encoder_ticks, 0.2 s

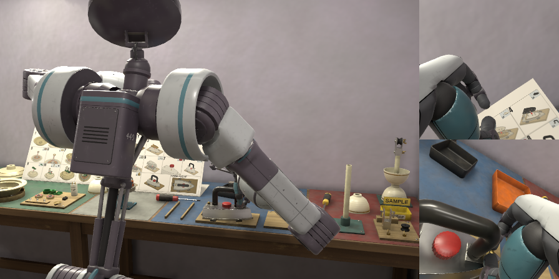R joints 45 37 -43 119 14 -90 58, 639 -158 61, 0 -2 -100, 98 -18 0, 0, tips 24 44 133, 27 72 136, 9 54 89. L joints 117 54 -101 106 37 -56 74, 849 246 343, 37 2 -93, -93 -4 -37, 5, tips 25 -40 134, 26 -77 136, 9 -54 92. Torso joints 508. Base. Camera -988 -625 677, 92 35 -20, 36 -93 0
2561,2471,1564,3398,2207,1023,2707,0,24,44,133,27,72,136,9,54,89,3374,2664,901,3251,2473,1409,2894,5,25,-40,134,26,-77,136,9,-54,92,508,0,0,2048

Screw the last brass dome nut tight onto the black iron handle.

2588,2553,1548,3381,2398,1223,2461,3,25,42,133,27,72,135,9,54,91,3374,2664,901,3250,2474,1410,2893,5,25,-39,134,26,-77,136,9,-54,92,507,0,0,2048
